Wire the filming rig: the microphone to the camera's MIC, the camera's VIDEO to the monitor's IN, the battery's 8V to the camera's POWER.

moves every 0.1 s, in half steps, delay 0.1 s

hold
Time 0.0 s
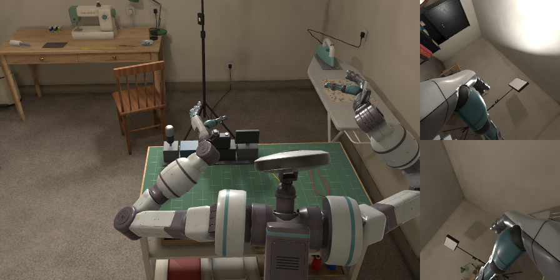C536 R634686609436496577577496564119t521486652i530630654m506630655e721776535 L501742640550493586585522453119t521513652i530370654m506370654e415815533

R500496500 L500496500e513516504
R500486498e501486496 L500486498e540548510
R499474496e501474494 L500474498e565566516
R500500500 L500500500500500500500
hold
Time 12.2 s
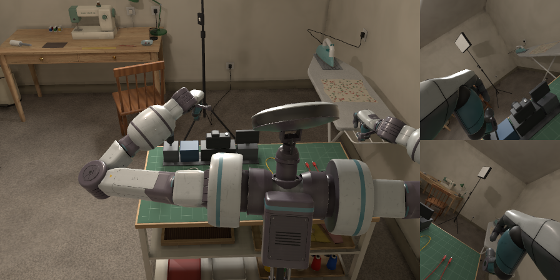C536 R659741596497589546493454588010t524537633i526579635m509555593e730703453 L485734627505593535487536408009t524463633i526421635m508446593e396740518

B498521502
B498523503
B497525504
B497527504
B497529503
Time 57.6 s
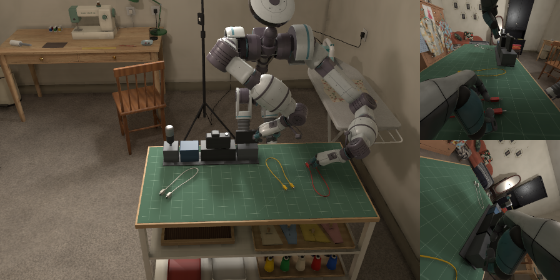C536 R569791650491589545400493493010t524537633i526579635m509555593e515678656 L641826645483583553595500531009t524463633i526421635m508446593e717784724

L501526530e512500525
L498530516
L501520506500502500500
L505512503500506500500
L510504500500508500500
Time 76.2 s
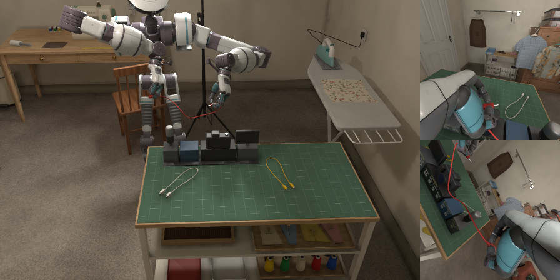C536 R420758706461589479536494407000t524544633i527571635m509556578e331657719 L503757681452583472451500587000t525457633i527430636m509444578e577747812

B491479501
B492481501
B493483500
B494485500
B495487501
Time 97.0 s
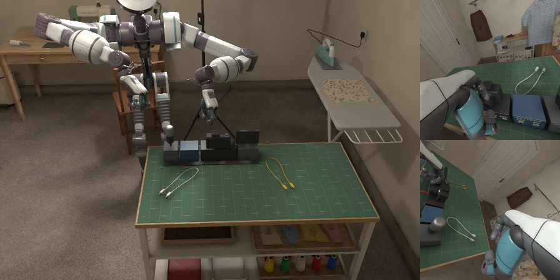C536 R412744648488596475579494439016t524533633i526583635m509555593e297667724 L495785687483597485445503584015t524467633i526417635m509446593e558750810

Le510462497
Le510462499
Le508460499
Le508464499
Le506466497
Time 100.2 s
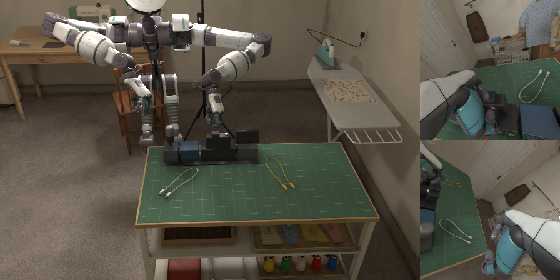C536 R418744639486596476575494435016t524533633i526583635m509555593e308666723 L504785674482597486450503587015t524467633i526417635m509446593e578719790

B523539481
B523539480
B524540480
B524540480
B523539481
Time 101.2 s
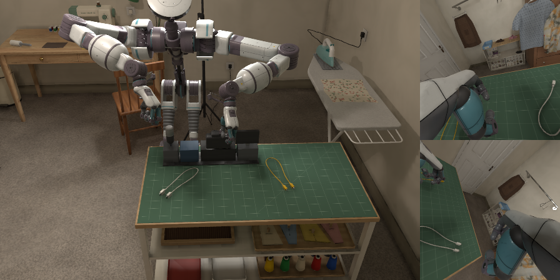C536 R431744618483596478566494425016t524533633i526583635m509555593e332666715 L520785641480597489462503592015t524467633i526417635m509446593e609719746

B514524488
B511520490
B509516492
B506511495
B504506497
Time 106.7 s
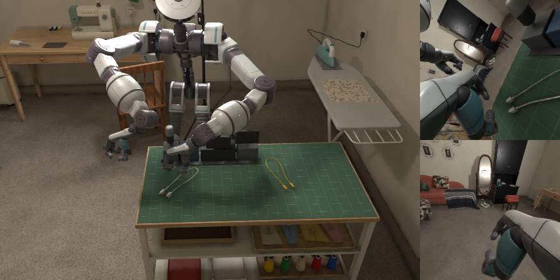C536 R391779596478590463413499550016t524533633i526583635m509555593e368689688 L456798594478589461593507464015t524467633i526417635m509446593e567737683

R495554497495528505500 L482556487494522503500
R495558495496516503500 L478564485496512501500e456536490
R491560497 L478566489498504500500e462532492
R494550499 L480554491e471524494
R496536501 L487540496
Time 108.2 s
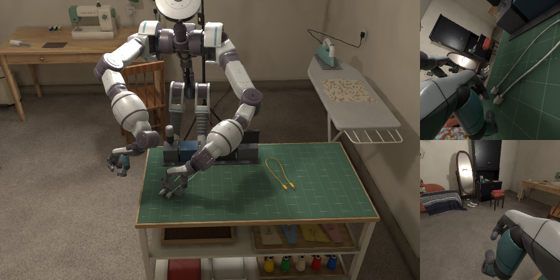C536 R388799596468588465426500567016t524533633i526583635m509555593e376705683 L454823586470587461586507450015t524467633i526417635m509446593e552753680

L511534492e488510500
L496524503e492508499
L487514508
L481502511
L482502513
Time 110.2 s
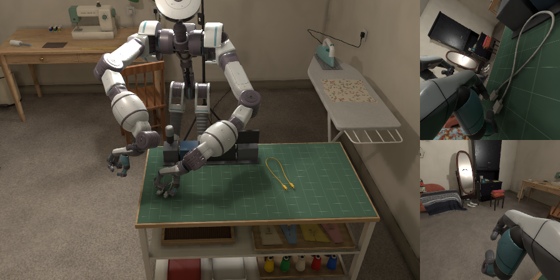C536 R388799596468588465426500567016t524533633i526583635m509555593e376705683 L444826592471587460587507451015t524467633i526416635m509446593e551755680

L512466512e527476502
L509478507
L503492504
hold
hold
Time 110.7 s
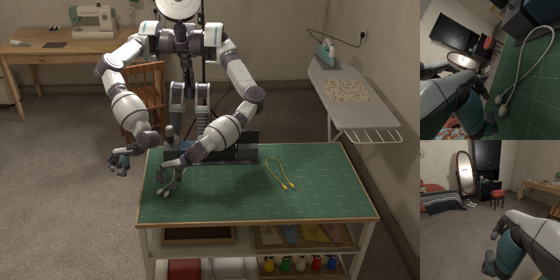C536 R388799596468588465426500567016t524533633i526583635m509555593e376705683 L446819595471587460587507451015t524467633i526416635m509446593e556750681

L502512498500488500500
L501524496500478500500
L504530497500472500500
L502528498500474500500
L500528498500478500500
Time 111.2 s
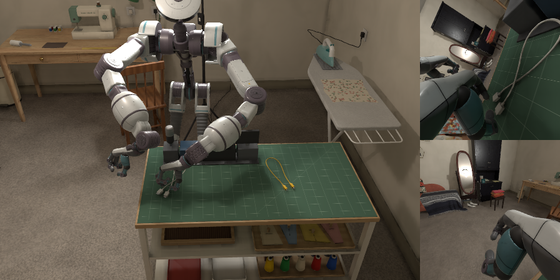C536 R388799596468588465426500567016t524533633i526583635m509555593e376705683 L447823594476587457592507462015t524467633i526416635m509446593e558751682

L500526500500484500500
L500522500498490500500
L502518500e500502502
L504512499500496502500e502498502
L508506497500492502500e506492501
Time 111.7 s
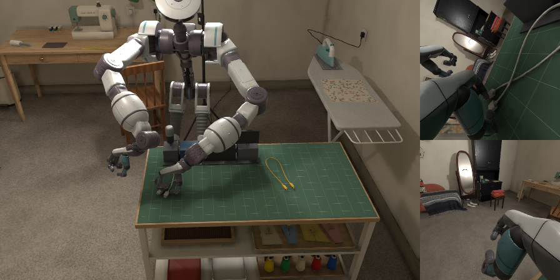C536 R388799596468588465426500567016t524533633i526583635m509555593e376705683 L447828594481587454596507474015t524467633i526416635m509446593e559752683

L514506496500486500500e512490502
L521506493500482500500e516484502
L525512492500480500500e516484502
L523514492500480500500e514484502
L514512496
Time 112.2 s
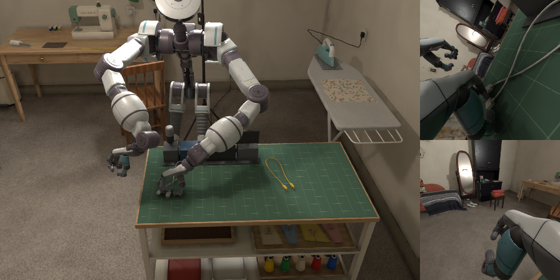C536 R388799596468588465426500567016t524533633i526583635m509555593e376705683 L451831592487587453599508486016t524467633i526416635m509446593e562749683

hold
L502502500500498500500
hold
Lt501502501
Lt501500501i500502500
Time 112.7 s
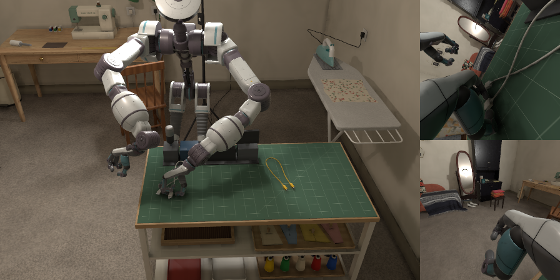C536 R388799596468588465426500567016t524533633i526583635m509555593e376705683 L453832592490587452599507492014t523466632i526416635m509446593e563747683

Lt501496501i501505500
Li501505500
Li501505500
Li500505500
L498502500i500505500
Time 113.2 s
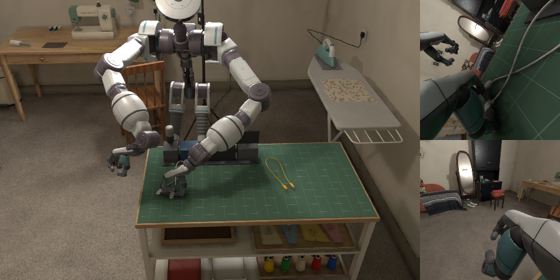C536 R388799596468588465426500567016t524533633i526583635m509555593e376705683 L453832592490587452599507492009t524463633i527422635m509446593e563747683

L498500500t500501500i500501500
Lt501493497i501508496m500500498
Lt502483491i503516490m500501496
Lt503481491i504518490
Lt502486494i503514492m500500496
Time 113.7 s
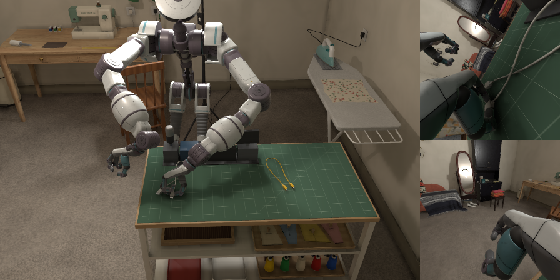C536 R388799596468588465426500567016t524533633i526583635m509555593e376705683 L453832592490587452599507492005t524461632i527426635m509446591e563747683

L500502500t501489496i500512494m500500496
Lt501487494i498513493m500500496
Lt501489496i500511495m500500496
Li502511495m500500496
L502500500t502489496m500500496
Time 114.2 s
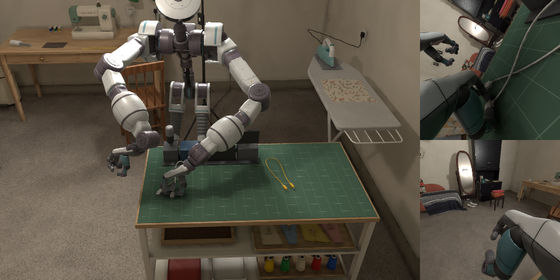C536 R388799596468588465426500567016t524533633i526583635m509555593e376705683 L453832592490587452599508492005t524461632i527426635m509446584e563747683

L510490499t502488495i502513494m500500497
L522482499m500499497
R502500500 L540474500t502489495i502512494
R510500502 L559476501500496500500m500498499
R542504512 L577478503500494500500e555478526
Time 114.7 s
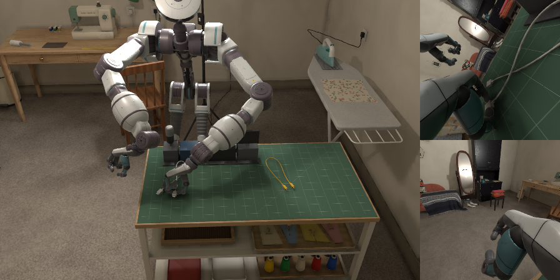C536 R388799596468588465426500567016t524533633i526583635m509555593e376705683 L457829592490587452599507492005t524461633i527426636m509445579e567746685

R576508521 L587480503500492500500e559476530
R597512524502502500500 L594482504500492500500e562480535
R601516525 L594490508500490500500e563488539
R601518523 L591490515500490500500e561488541
R597522524 L586492523500492500500e561484545
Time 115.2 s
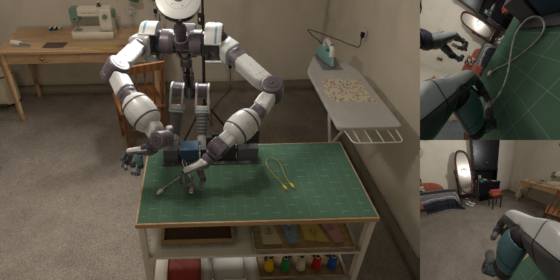C536 R403801600468588466426500568016t524533633i526583635m509555593e385707681 L477824592493587451600507498006t524461633i527426636m509444579e582741693

R595524524 L582492534500492500500
R595528524 L582496544500492500500
R591538525502502498500 L583500552500490500500
R584548522e556552498 L579500553502490500500t502486494i503514492e560478560
R567556516e541572502 L559500540t502484493i503516491e543480544
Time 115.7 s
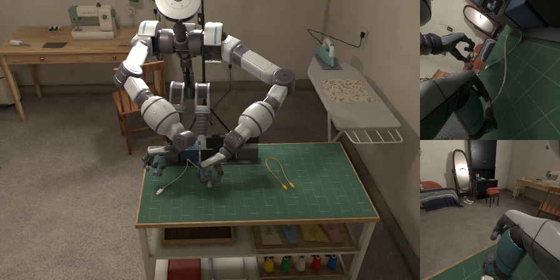C536 R428807606468588466427499568016t524533633i526583635m509555593e401714679 L499822600497587450600507506006t524461633i527426636m509444579e598737707

R552560512e529584504 L534498521500496500500t502481491i503519489
R534556509e517578508 L511502508t503479490i505521488
R523546507e513562508 Lt502483492i501518489m500500499
R517530504e509544507 Lt502487494i498514492m500500498
R513522504e507534505 Lt502489496i500511494m500500499
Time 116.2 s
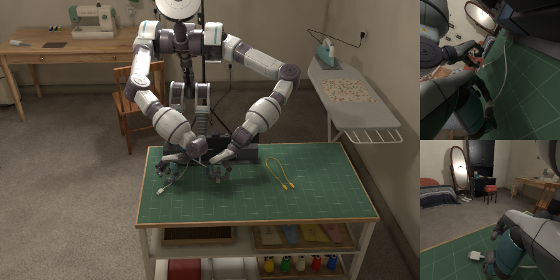C536 R443821610468589467427499569016t524533633i526583635m509555593e409732680 L509822607499587450599507511005t524460633i529426636m509444578e605734713

R507512503
R502502500 Lm500500501
hold
L500500500
R500500500
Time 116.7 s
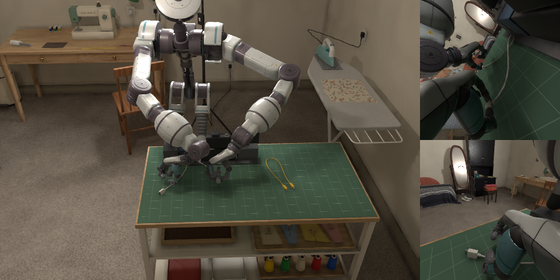C536 R445824610468589467427499569016t524533633i526583635m509555593e410736681 L509823608499587450599507511005t524461633i528426636m509444578e605734713

hold
R502500498
R504504475500506500500e529524506
R509508450500512500500e567548514
R510512446500514500500e588552519
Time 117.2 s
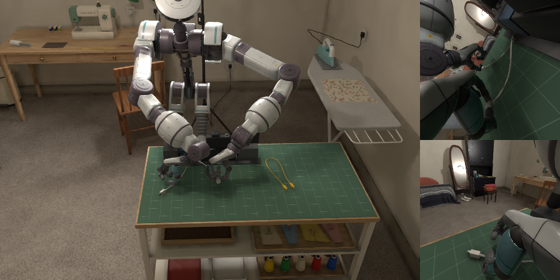C536 R445824607468589468429500570016t524533633i526583635m509555593e412737681 L509822608499587450599507511005t524461633i528426636m509444578e605734713

R511510454498510500500e592534520
R508508460498508502500e609524528
R507506467498506500500e629524537
R505502479e609520536
Re556508520
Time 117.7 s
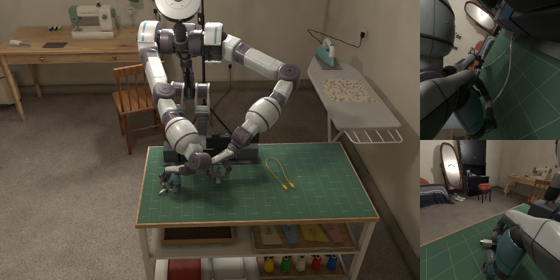C536 R447827596466590472435499576016t524533633i526583635m509555593e439747687 L509823608499587450599507511005t524461633i528426636m509444578e605734713

R499500496496500503500
Re502502500
hold
hold
R484504500500502500500
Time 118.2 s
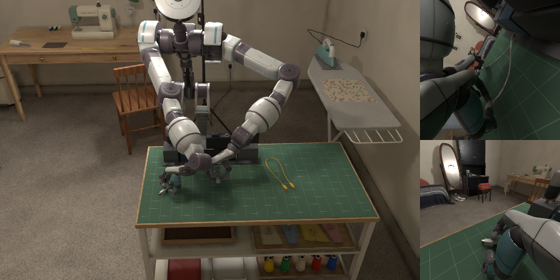C536 R447827596465589470436500576016t524533633i526583635m509555593e446748690 L509823607499587450599507511005t524461633i528426636m509444578e605734713

R468510503500504500500
R462518502500504500500
R476522500500504500500
R492516499
Re543510518
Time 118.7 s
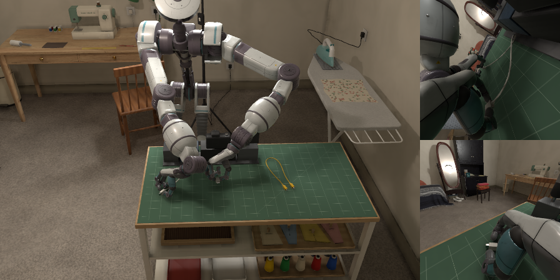C536 R440830596464589471438500578016t524533633i526583635m509555593e440749688 L509822607499587450599507511005t524461633i528426636m509444578e605734713

R504498499
hold
hold
hold
hold
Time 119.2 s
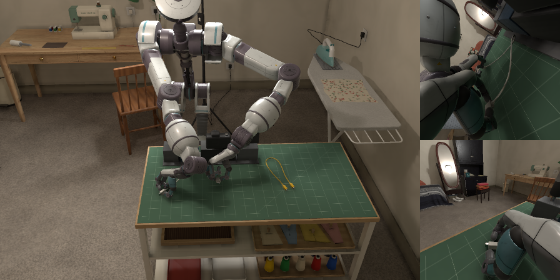C536 R441830596464589471438500578016t524533633i526583635m509555593e446751691 L509822608499587450599507511005t524461633i528426636m509444578e605734713

L500500500
R492500499e461496486 L492500499 B500501502
R476500500500502500500e429492474 L477500495500502500500 B499504505
R457500498 L460500492500504500500 B498507508
R448500502500504500500 L448500490500506500500 B497510511
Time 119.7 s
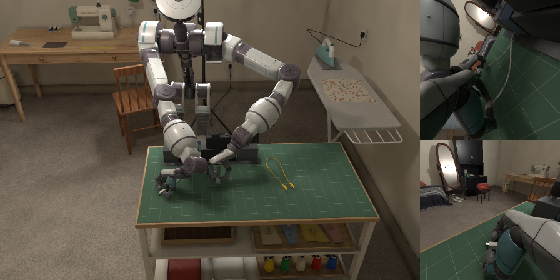C536 R441830596463588471438500578016t524533633i526583635m509555593e440750688 L509823607499587450599507511005t524461633i528426636m509444578e605734713

R436500504502506500500 L440500489500506500500 B497512514
R426498503502508498500 L429500488500506500500 B497514516
R419498500500508498500 L421498488500508500500e457502454 B496514518
R415500501500508500500 L419500486500508500500e454502452 B496515518
R417502502500506500500 L421500486500506500500e455504454 B496515518
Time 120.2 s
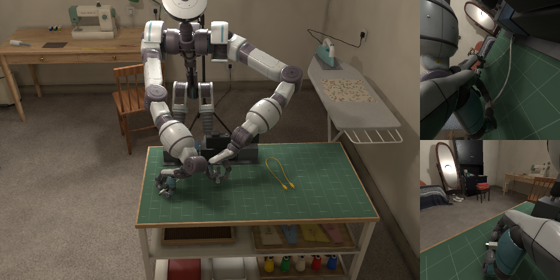C536 R441830596463588471438500578016t524533633i526583635m509555593e429747682 L509823608499587450599507510005t524461633i528426636m509444578e607736711

R422500504502506500500 L428502489500506500500e457506458 B496514517
R431500500502506500500 L435500487500506500500 B496512515
R443500500500506500500 L446498490500506500500 B497510512
R458500500 L456500492 B498508509
R474500500500502498500 L473500496 B499505506
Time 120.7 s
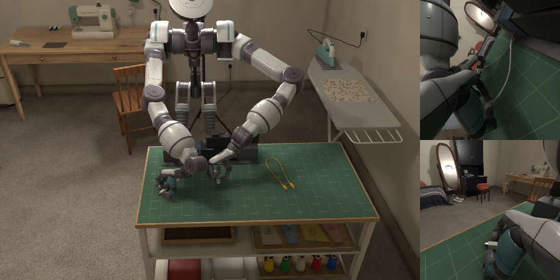C536 R441830596463588471438500578016t524533633i526583635m509555593e426746680 L510823608499587451599507510005t524461633i528426636m509444578e609737711

R488500500 Lt503489495i501511493
hold
hold
hold
R500500500
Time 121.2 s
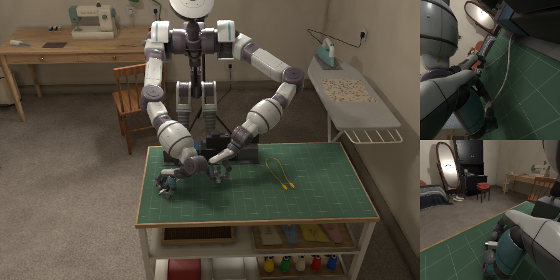C536 R441830596464589471438500578016t524533633i526583635m509555593e425746679 L509822608499587451599507511006t526461633i527426635m509444578e610738711

hold
hold
L500500498
hold
hold
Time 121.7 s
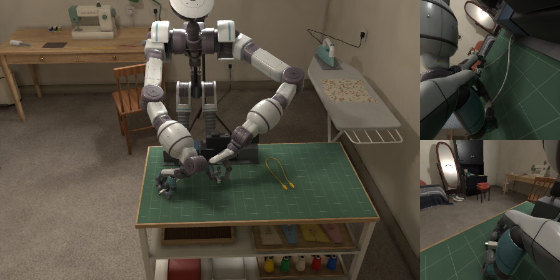C536 R441830596464589471438500578016t524533633i526583635m509555593e425746679 L510823608499587451599507511006t526461633i527426635m509444578e610738711

R500498500500498500500
R496492503500488500500
R491488505500478500500
R489496506502480500500
R494508503502486500500 Lt500489495i502511494
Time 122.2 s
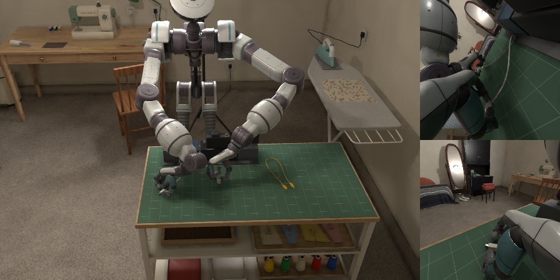C536 R440829596467589467430500571016t524533633i526583635m509555593e420744679 L510823608499587451599507511006t526461633i527426635m509444578e610738711

R507512495
R515508490
R521504489
R519500489
R517500489
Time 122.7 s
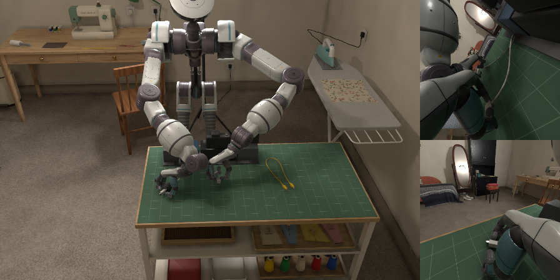C536 R442831595468589467427500569016t524533633i526583635m509555593e421744679 L510823608499587451599507511006t526461633i527426635m509444578e610738711

R517498489
R513492492
R512482496
R510478513
R513482530
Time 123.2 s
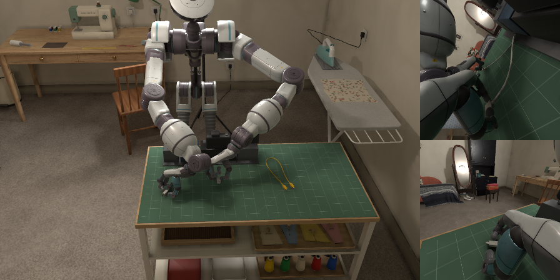C536 R446828593468589467427500569016t524533633i526583635m509555593e426744679 L510823608499587451599507511006t526461633i527426635m509444578e610738711

R512484541
R514484542
R514484540e469480497
R514488538e477472497
R508492525e489478496
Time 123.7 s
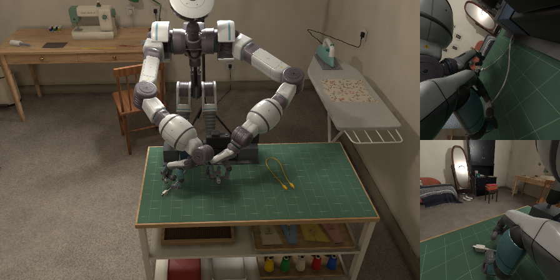C536 R450825602468589466427500568016t524533633i526583635m509555593e418740678 L509823608499587451599507511006t526461633i527426635m509444578e610738711

R503496510
hold
R500500500
R497500496
R487510482500502500500
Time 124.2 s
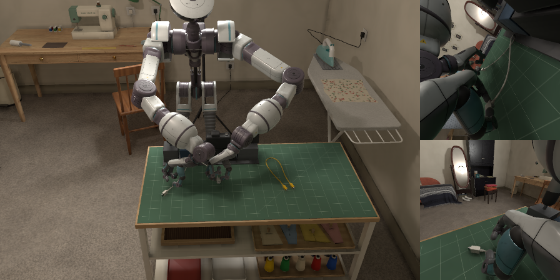C536 R451824605468589467427500569016t524533633i526583635m509555593e416738677 L510823608499587451599507511006t526461633i527426635m509444578e610738711

R474518463500506500500 Lt499489495
R469524456502506500500
R474526459502506500500
R482530472
R492530485498500500500
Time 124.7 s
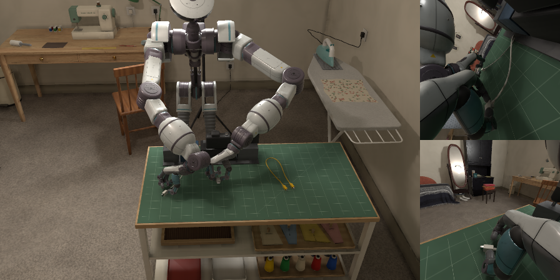C536 R445829597467589470431499572016t524533633i526583635m509555593e422741678 L510823608499587451599507511006t524461633i527426635m509444578e610738711

R499518492
R505502493
R507492493
R509492493
R509492493
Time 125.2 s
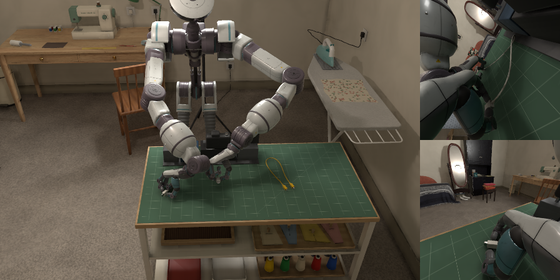C536 R445831595467589469430499572016t524533633i526583635m509555593e427744679 L510822608499587451599507511006t524461633i527426635m509444578e610738711

R507494495
R507494495
R511494492
R515494490
R515498490
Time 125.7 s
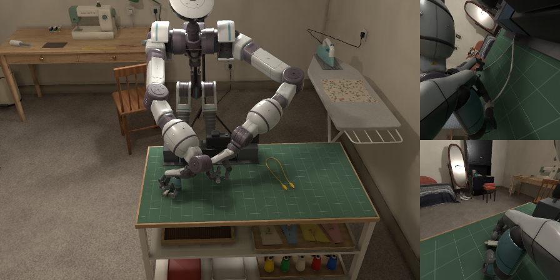C536 R447830593467589469430499572016t524533633i526583635m509555593e431744679 L510823608499587451599507511006t524461633i527426635m509444578e610738711

R515502490
R517504489
R515504490e538518510
R511502492e530516510
R507494495
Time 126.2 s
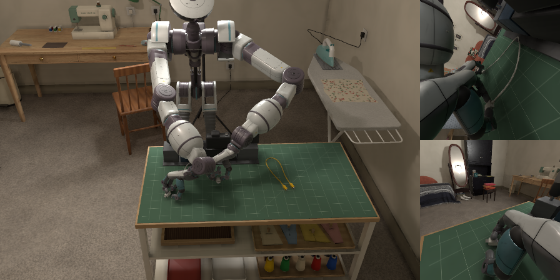C536 R451830590467589469430499572016t524533633i526583635m509555593e440746680 L510822608499587451599507511006t524461633i527426635m509444578e610738711

R510482497
R508482513
R507484533
R507486544
R507488547
